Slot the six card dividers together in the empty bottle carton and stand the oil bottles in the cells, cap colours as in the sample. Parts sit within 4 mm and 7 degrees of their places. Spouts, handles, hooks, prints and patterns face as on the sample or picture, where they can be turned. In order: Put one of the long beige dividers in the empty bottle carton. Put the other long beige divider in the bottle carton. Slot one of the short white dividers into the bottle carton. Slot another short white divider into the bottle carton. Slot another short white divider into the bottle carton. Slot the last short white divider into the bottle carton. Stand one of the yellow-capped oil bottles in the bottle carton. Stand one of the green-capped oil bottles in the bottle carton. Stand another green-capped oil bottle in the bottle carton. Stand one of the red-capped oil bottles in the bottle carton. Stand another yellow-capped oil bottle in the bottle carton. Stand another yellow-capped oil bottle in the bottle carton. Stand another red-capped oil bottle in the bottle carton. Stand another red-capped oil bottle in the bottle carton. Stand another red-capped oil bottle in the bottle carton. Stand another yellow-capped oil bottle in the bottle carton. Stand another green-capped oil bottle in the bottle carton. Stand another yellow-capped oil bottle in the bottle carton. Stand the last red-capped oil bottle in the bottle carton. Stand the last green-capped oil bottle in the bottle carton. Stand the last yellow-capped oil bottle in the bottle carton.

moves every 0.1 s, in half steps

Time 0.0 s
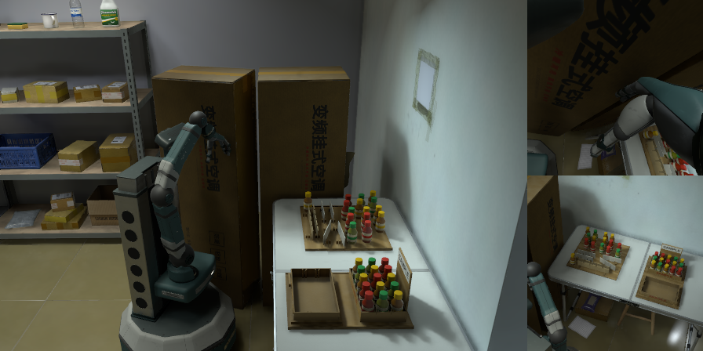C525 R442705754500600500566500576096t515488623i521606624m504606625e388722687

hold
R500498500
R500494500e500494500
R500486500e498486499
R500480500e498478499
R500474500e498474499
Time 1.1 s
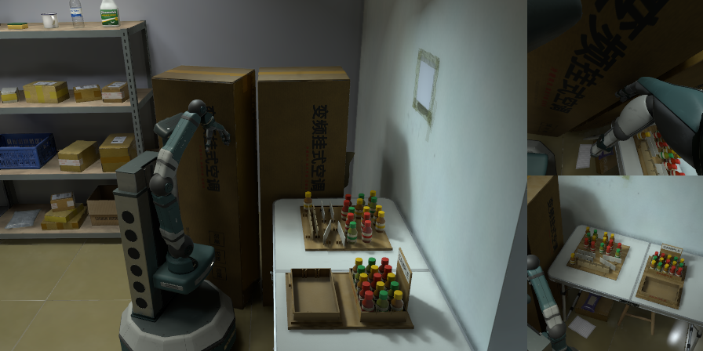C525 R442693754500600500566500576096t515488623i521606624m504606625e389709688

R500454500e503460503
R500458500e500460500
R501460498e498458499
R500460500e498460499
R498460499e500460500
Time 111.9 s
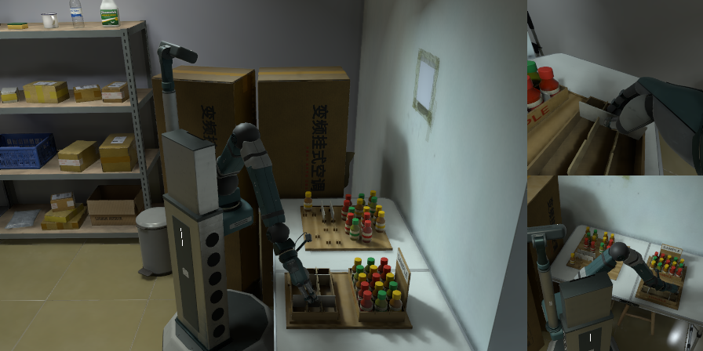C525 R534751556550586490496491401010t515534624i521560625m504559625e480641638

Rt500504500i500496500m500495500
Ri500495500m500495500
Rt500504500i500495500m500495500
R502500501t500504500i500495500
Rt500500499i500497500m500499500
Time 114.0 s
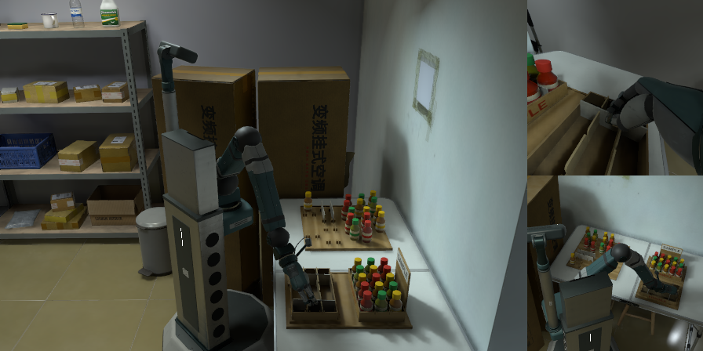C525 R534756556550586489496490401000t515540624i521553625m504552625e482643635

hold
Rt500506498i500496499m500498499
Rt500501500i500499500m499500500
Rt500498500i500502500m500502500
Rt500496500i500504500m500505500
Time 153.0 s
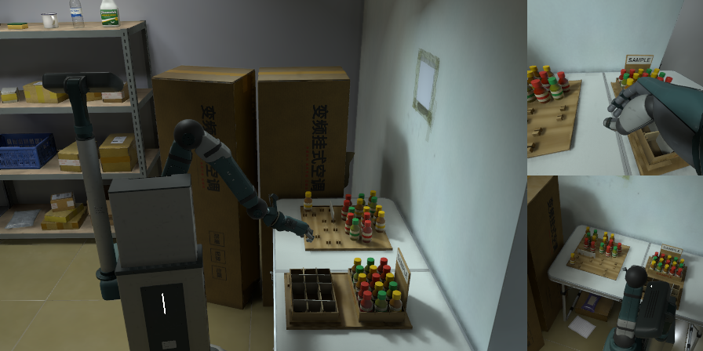C525 R533736624536579549585494447013t515533624i521561625m504561626e436627606

hold
R502488505
R506474511500496500500
R514464533498492499500
R524464559499486497500
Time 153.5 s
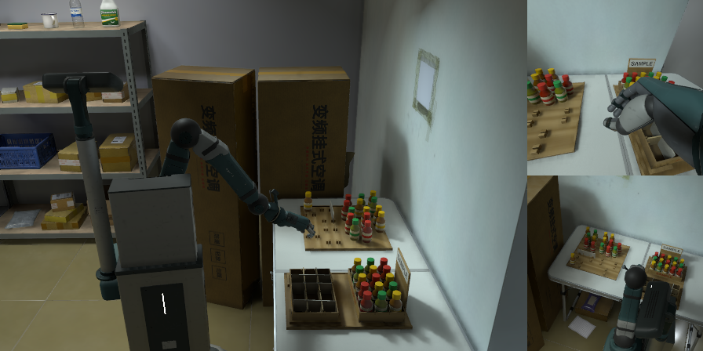C525 R534731627535579550586494450013t515533624i521561625m504561626e433626607

R535470582499482497500
R540480595497480497500
R541488602497478497500
R541494607498480495500
R541498607498480495500
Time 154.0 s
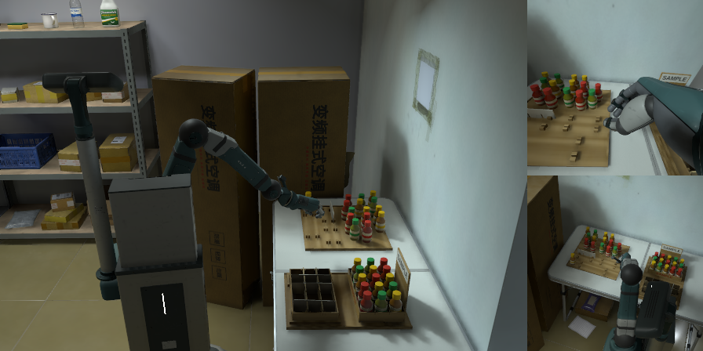C525 R545726653528580554594490467013t515533624i521561625m504561626e440629613

R542500605498482495500
R542500605498482495500
R542500605498482495500
R542500605498484495500
R542500605499484493500
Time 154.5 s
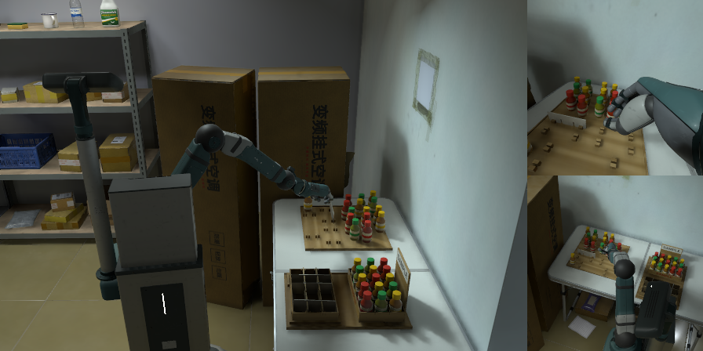C525 R556725681522580556597485483013t515533624i521561625m504561626e451638624

R542504605499486493500
R542506605500486496500
R541512602500488496500
R539518597500488496500
R534528586500490496500
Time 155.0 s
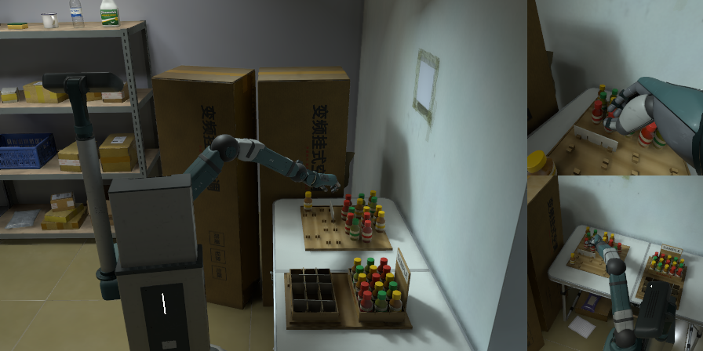C525 R566727707518580557598481495013t515533624i521561625m504561626e462653637

R527536567500492496500
R517542541
R508542517
R502534505
R502524501
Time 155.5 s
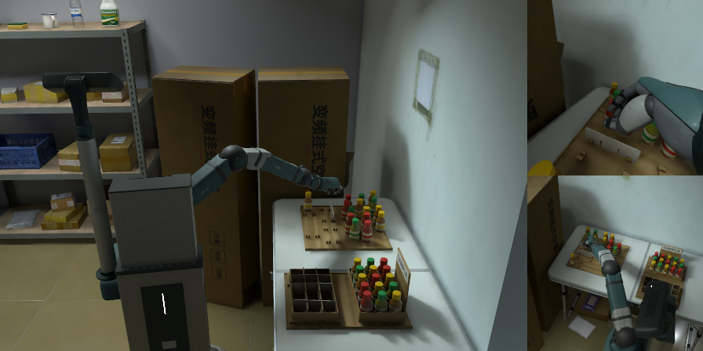C525 R571738719517580558598479500013t515533624i521561625m504561626e468664643

hold
hold
R498500499
R498500499500500500500
R500502500
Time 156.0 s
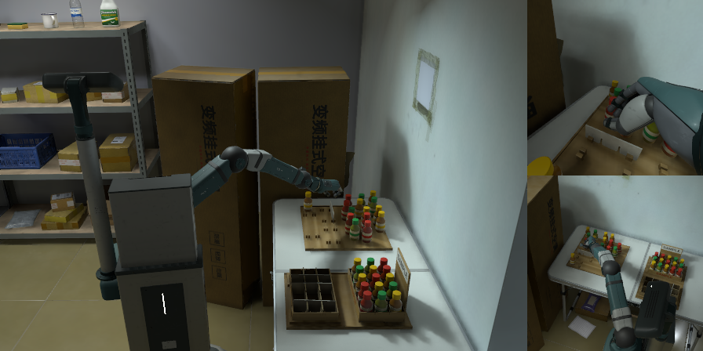C525 R571739719517580558598479500013t515533624i521561625m504561626e468665644

R500510500
R501522498
R501538498
R498550499
R500546500
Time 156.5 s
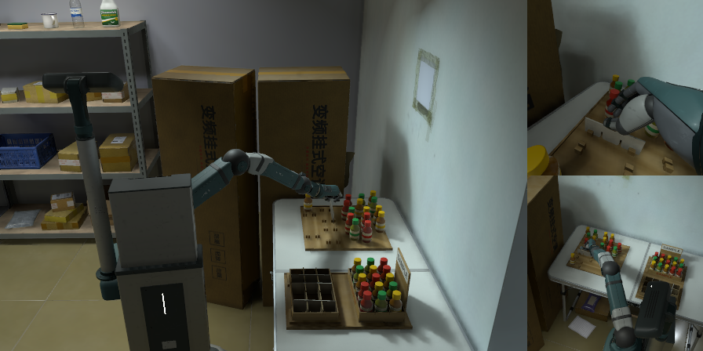C525 R571746719517580558598479500013t515533624i521561625m504561626e470669645

R500538500
R500530500
R498526499
R500520500
R501516498
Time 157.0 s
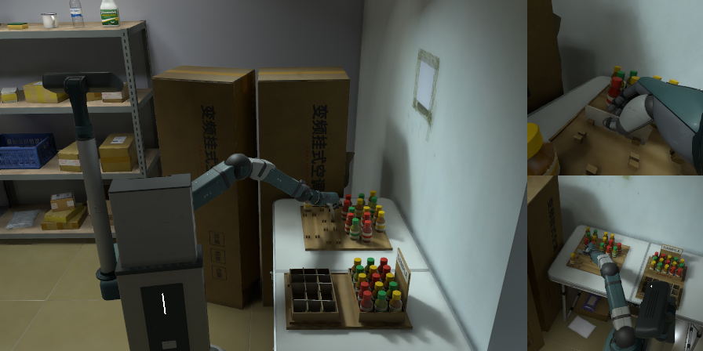C525 R571755719517580558598479500013t515533624i521561625m504561626e472673646

R500508500
R500502500
hold
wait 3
Rt500505500i500495500m500494499
hold
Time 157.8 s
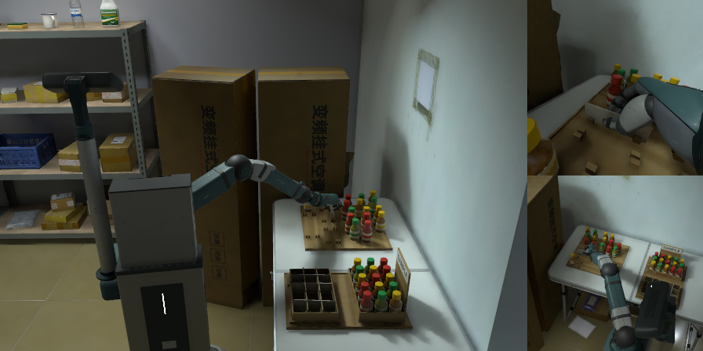C525 R571757719517580558598479500011t515533624i521560625m504560626e472674646

Ri500495500m500494500
Rt500504500i500495500m500495500
Rt500504500i500499500m500495500
Rm500500499
Rm500501499
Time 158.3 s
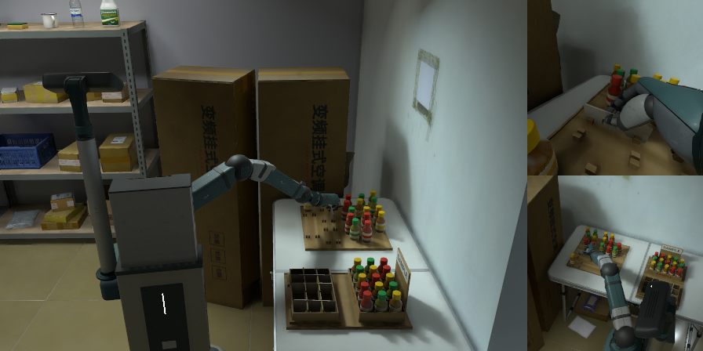C525 R571757719517580558598479500001t515540624i521556626m504554626e472674646

Rt500504498i500494498m500497498
Rt501509497i499490497m501494498
Rt501512495i499487495m501492497
Ri499489496
R498492499
R498480499
R498458499
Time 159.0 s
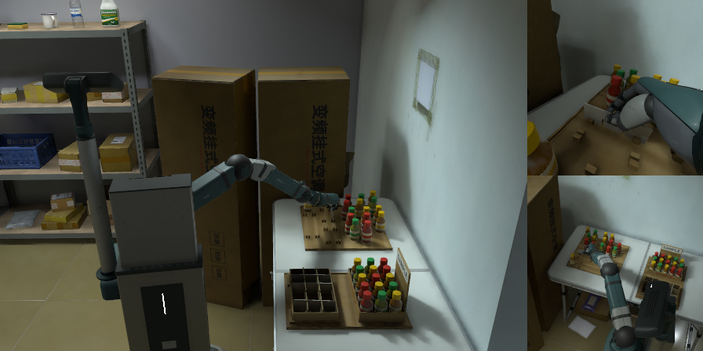C525 R571755719517580558598479500000t516540624i521553625m505552625e472673646

R497436497t501513495m500495498
R496418489501502503500
R493406477501504503500
R486410458501504503500
R481420441500506504500
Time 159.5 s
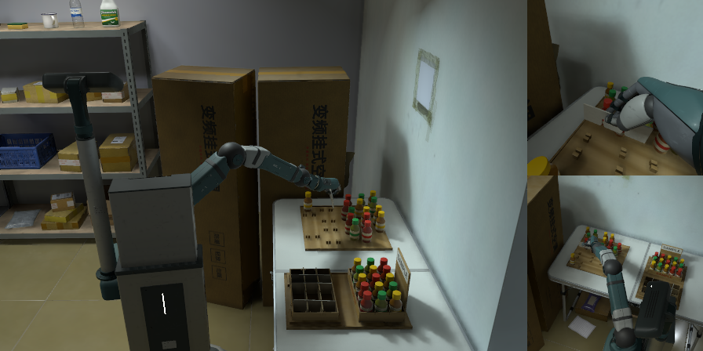C525 R569733714518580558598480497000t516540624i521553625m504552625e465658640

R474436427500508504500
R470454416500510504500
R470470407500512504500
R467484404500512504500
R466492401500514504500
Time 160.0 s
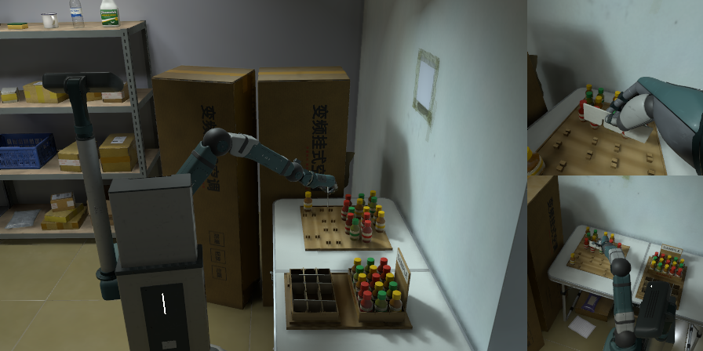C525 R561722690521580557598484487000t516540624i521553625m504552625e454641628

R467498399500514504500
R467502399500514504500
R467502399499516506500
R467502399499516506500
R469502400500518504500
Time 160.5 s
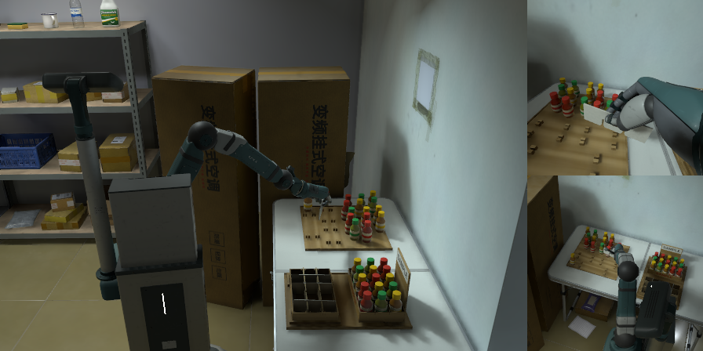C525 R552721663525580554595488473000t516540624i521553625m504552625e444632617

R468504397500518504500
R468506397500518504500
R469508400501518503500
R471514405501518503500
R474520418501516503500
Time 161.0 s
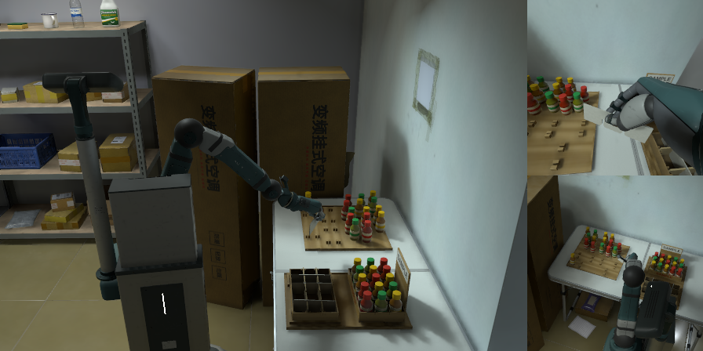C525 R544723636532580550590491457000t516540624i521553625m504552625e435627609

R479524435501514503500
R487526457499508502500
R496522476499504502500
R499514488
R500506496
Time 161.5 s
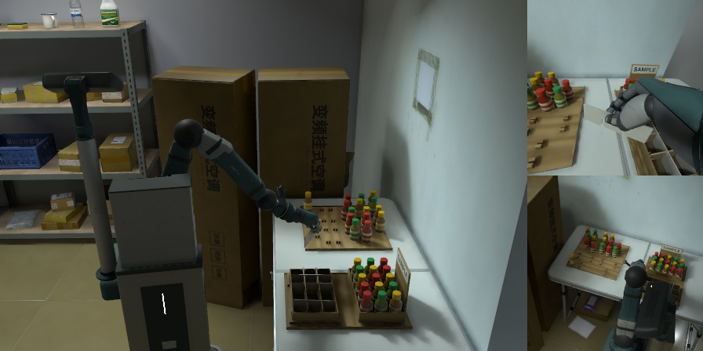C525 R541729626535581548586492450000t516540624i521553625m504552625e435627607

hold
R500500500
hold
B502500497
B506500491
B513500482
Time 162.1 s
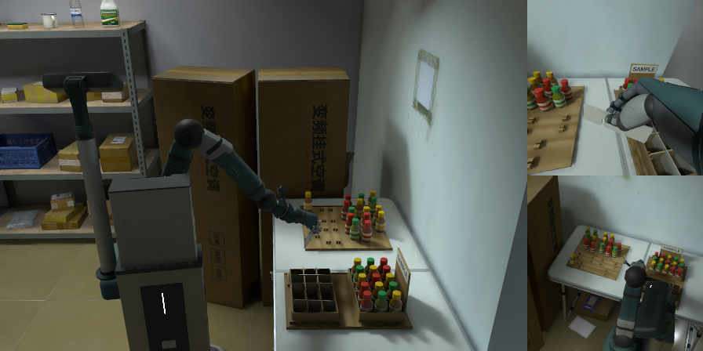C525 R541729625535581547586492449000t516540624i521553625m504552625e436627607

B521499472
R500500500 B528499462
B534499455
R501500498500500500500 B539498447
B544497439
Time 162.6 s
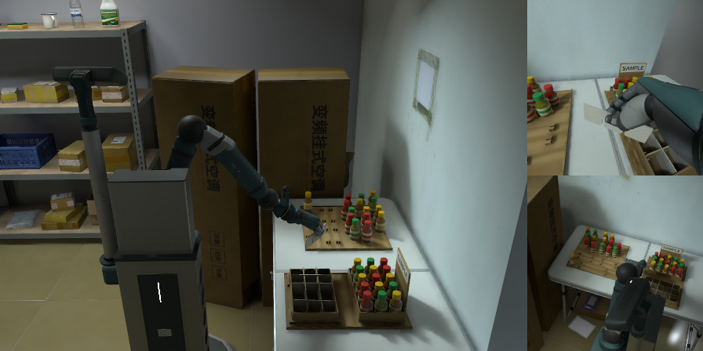C525 R544729620542581541577492437000t516540624i521553625m504552625e437627619

B549497434
R500500500 B553497430
R500500500 B555496426
B557496422
B558496421
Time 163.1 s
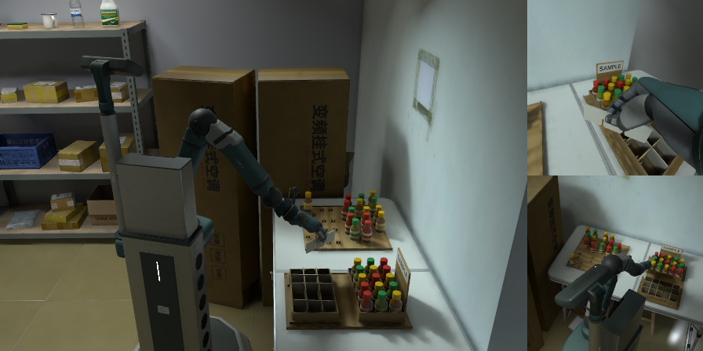C525 R547729611552581528556492418000t516540624i521553625m504552625e444627639

B558495421
B558495422
B557496425
B554496429
B550496432
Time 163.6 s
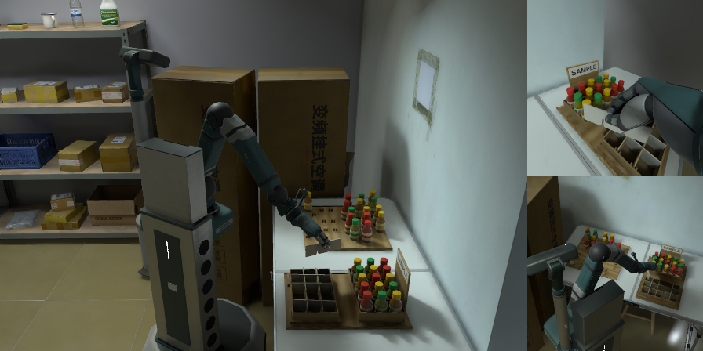C525 R548729600558581511530492405000t516540624i521553625m504552625e458627657

B546497437
B542497445
Rt502513495i499492497 B537497451
R500500500 B531498460
B524498470
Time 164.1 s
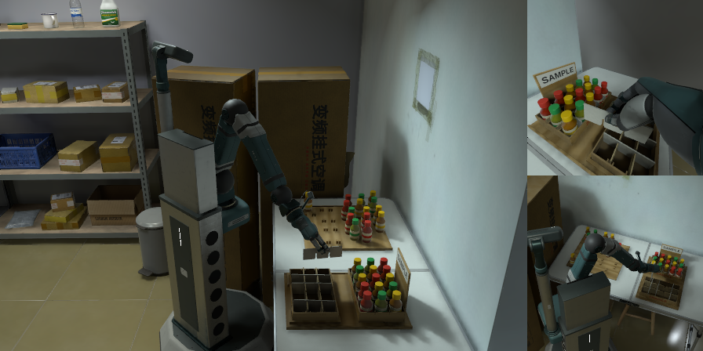C525 R547729593559581499509492401000t516540624i521554625m504552625e471627667

R500500500 B517499478
B510499486
R500500500
hold
hold
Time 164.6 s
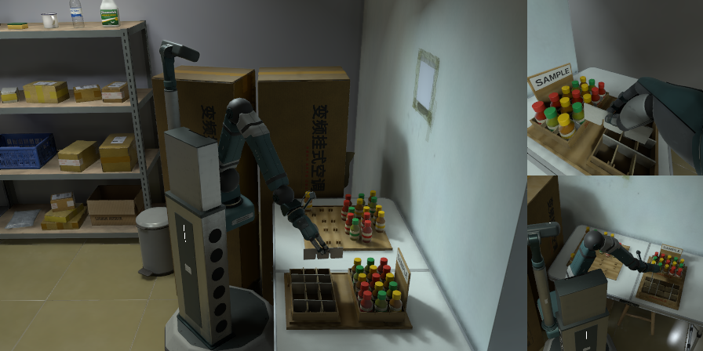C525 R547729592559581497505492400000t516540624i521554625m504552625e474627669

hold
hold
hold
hold
hold
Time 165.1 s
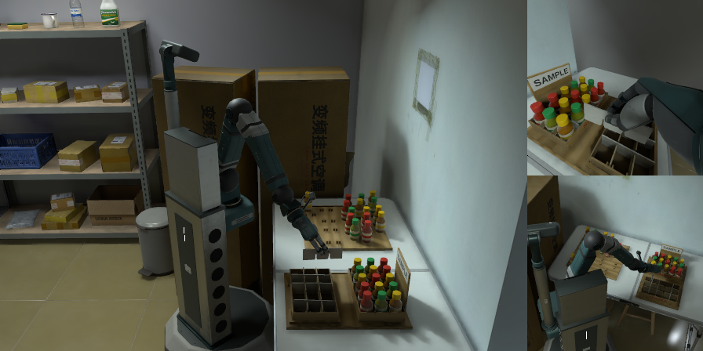C525 R547729591559581497505492400000t516540624i521554625m504552625e474627669

R497494492
R491488481499502502500
R481488459496504505500
R473490439493506506500
R468498426492506507500
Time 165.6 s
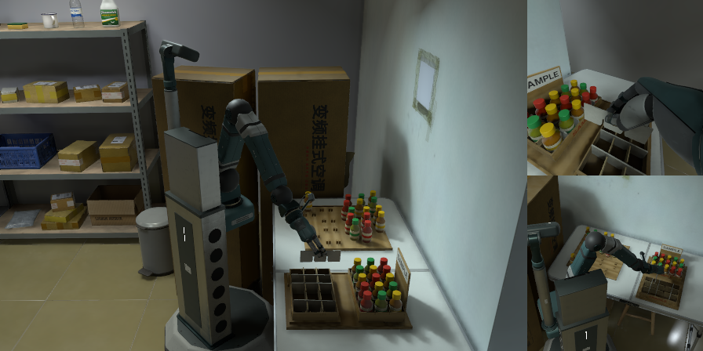C525 R543726583556582493502490401000t516540624i521554625m504552625e473628667

R466508425491506509500
R472522437492504507500
R478534452493502506500
R486544472
R492548488
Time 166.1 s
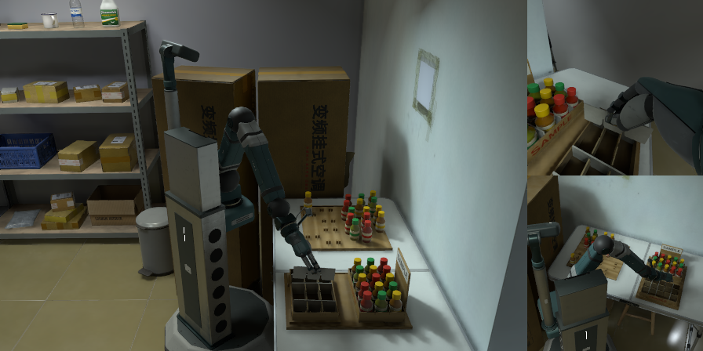C525 R537734568551585486500484401000t516540624i521554625m504552625e476633657

R495540496
R496530498500500500500
R498522499
R498518499
hold
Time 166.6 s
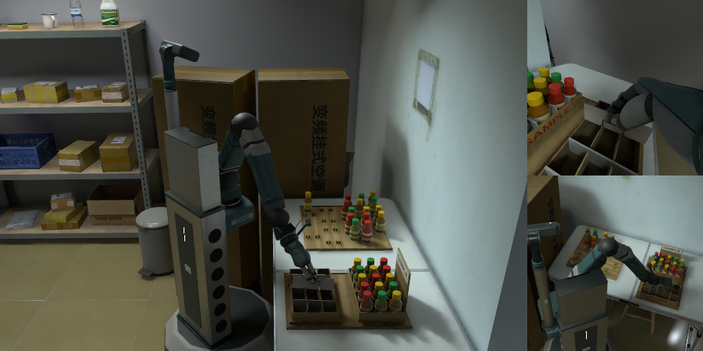C525 R537742567551585486500484401000t516540624i521554625m504552625e479636652

hold
R500500500t500513495
hold
hold
R500504500
R502510501
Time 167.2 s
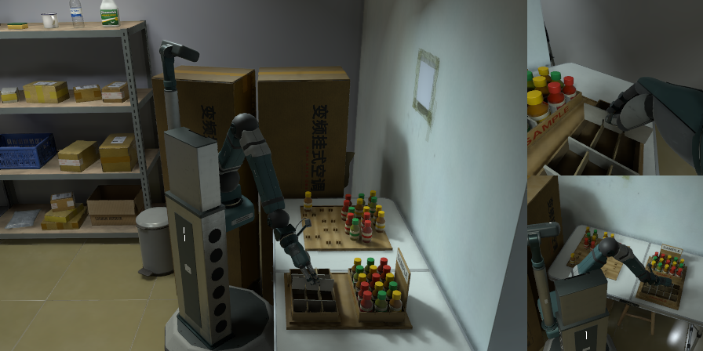C525 R537742567551585486500484401000t515540624i521554625m504552625e479636651

R502512501
R500510500
R500508500
R500508500
R500508500
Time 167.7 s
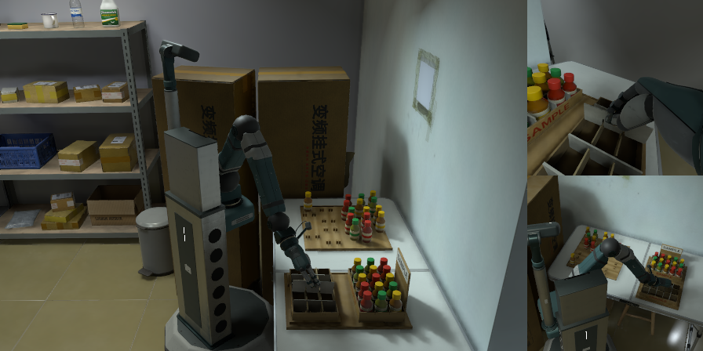C525 R537745567551585486500484401000t515540624i521554625m504552625e480638650

R500506500
R500504500
R503504499
hold
R503504499
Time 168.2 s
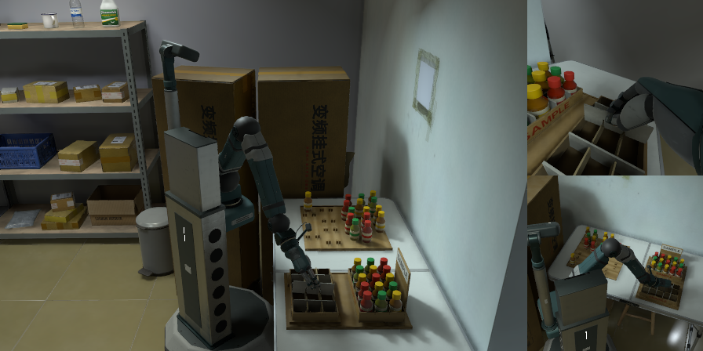C525 R537747567551585486500484401000t515541624i521554625m504552625e481638649

R502506501
R502510501
R500510500
R500508500
R500506500
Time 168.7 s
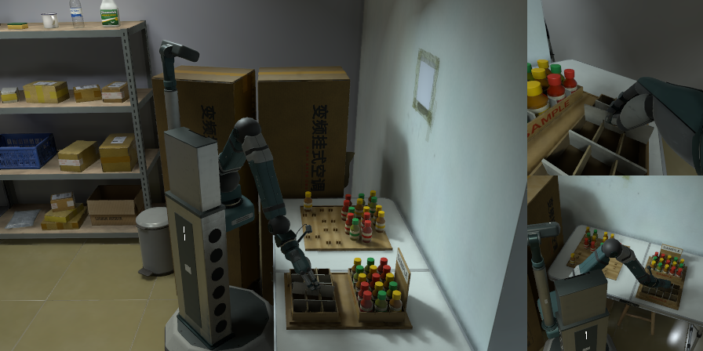C525 R537748567551585486500484401000t515541624i521554625m504552625e481639648

hold
hold
hold
R500498500498500499500
R500494500
R500492500499500497500
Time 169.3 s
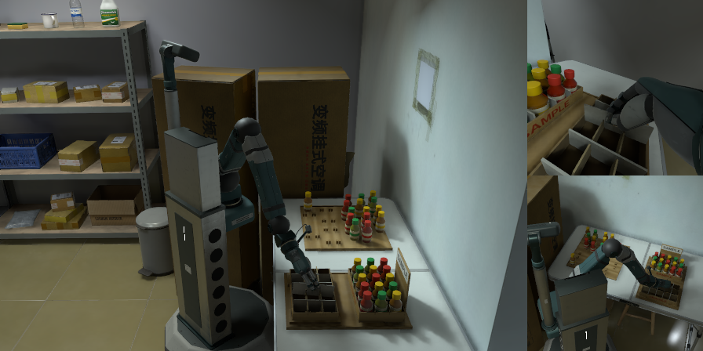C525 R537748567551585485500483401000t515541624i521554625m504552625e481639648

R497492501499502497500
R497492501499502497500
R500492500499502497500
hold
R504498500
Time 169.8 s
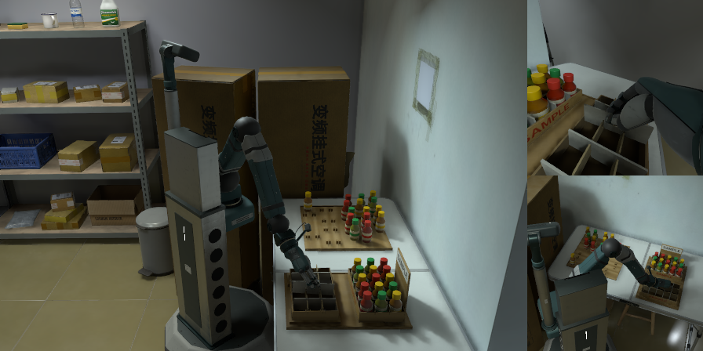C525 R537747567553583484498482402000t515540624i521554625m504552625e481639649

R504500500
R504502500500500500500
R502508501
R502514501
R500512500
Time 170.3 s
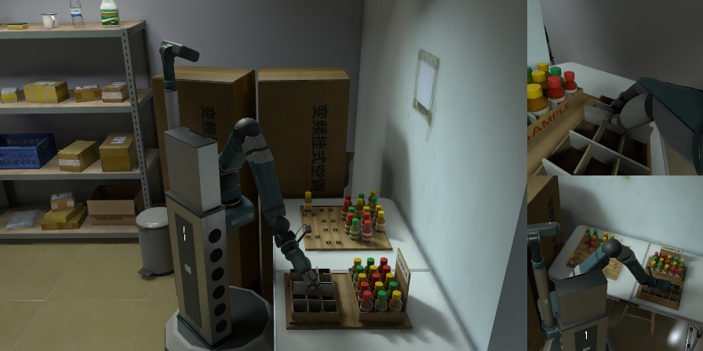C525 R538748567553583485499483402000t515541624i521554626m504552625e481639648

R500508500
R500508500
hold
hold
hold
R500506500498500499500
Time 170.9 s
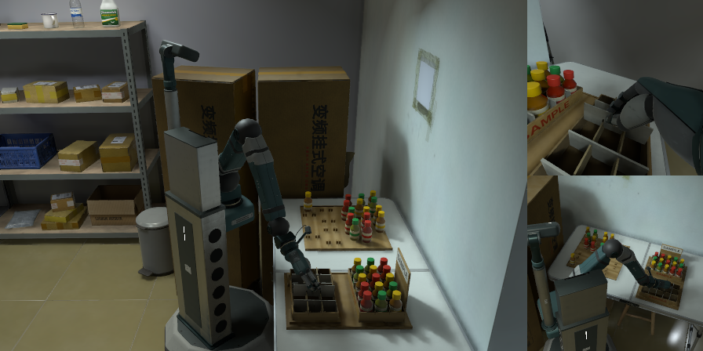C525 R537749567553583484498482402000t515541624i521554626m504552625e482640647

R499508502499502497500
R497510501499502497500
R498510499499502497500
R500514500
R500516500
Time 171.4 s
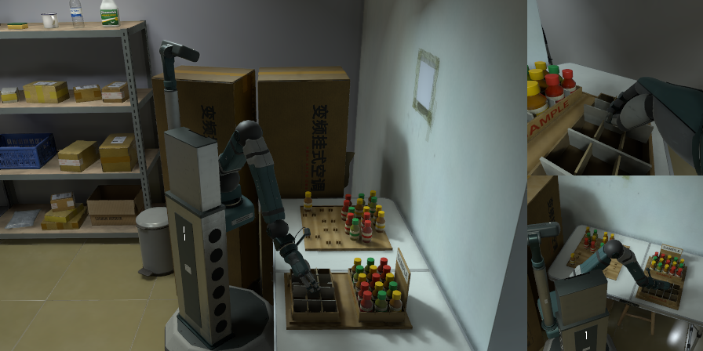C525 R537751567555582483497481402000t515541624i521554626m504552625e482641646

R500520500
R500522500
R500522500
R499522502
hold
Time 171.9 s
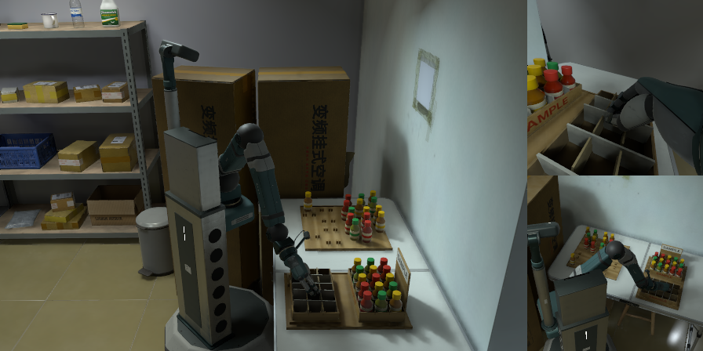C525 R537754567556581482496480402000t516541624i521554625m504552625e484643643

Rt501512495i499490496
hold
hold
Rt501509497i500493497m500496498
Rt500503499i500498499m500499499
Rt500499500i500501500m500501500
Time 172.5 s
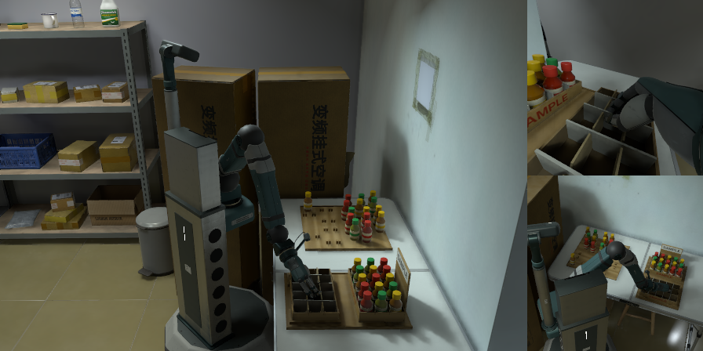C525 R537756567555582482497481402000t516540624i521554625m504553625e484644643

Rt500497500i499503500m500503500
Rt500495500i500505500m500505500
Rt499490501i500510500m500510500
Rt499492501i500508500
Rt499495500
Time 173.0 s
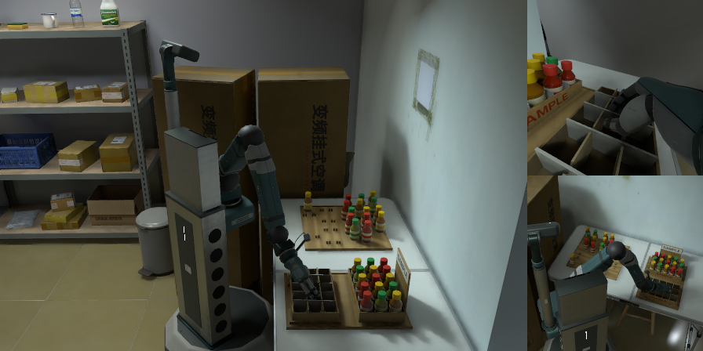C525 R537757567555582483497481402017t515531624i521564625m504563625e484644642

Rt500499500i500501500m500502500
hold
R500498500
R500488500
R500474500
R503448503499498502500
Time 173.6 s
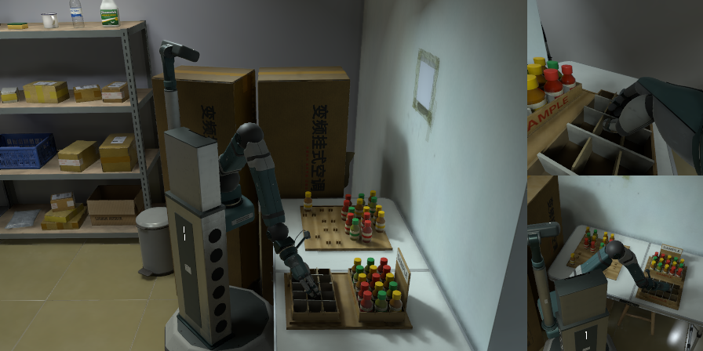C525 R537752567555582483497481402018t515531624i521564625m504564625e483643644

R506426507500496504500
R515418520499492506500
R526420534500488509500
R540430551500482509500
R551444567499478511500
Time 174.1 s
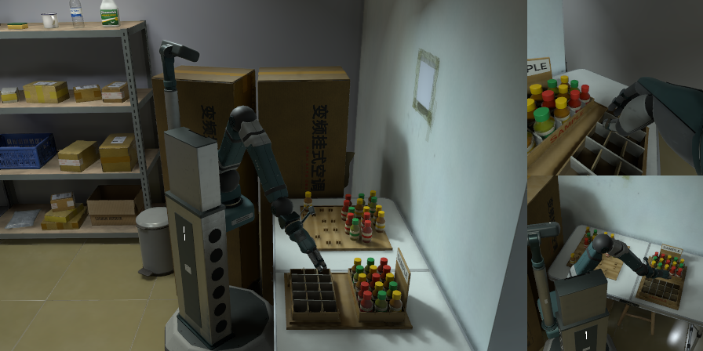C525 R544732577550586488510481402018t515531624i521564625m504564625e477632659

R558462575499474513500
R562474581500472513500
R567486585500470513500
R568494586499470513500
R568496586498468514500
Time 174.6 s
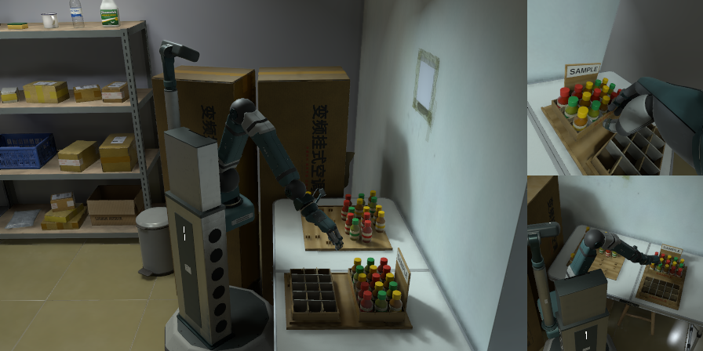C525 R560727599540591500538483409018t515531624i521564625m504564625e477628670

R568498588498468514500
R568500588496468514500
R568500588496466514500
R568500588496466514500
R566498587496468514500
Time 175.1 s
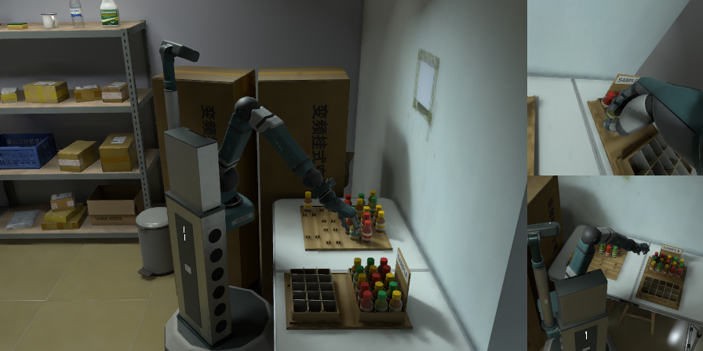C525 R576727622526596506566487426018t515531624i521564625m504564625e481627675

R565500589494466513500
R565500589495466511500
R567498590495468511500
R567500590495468511500
R567500590493468510500
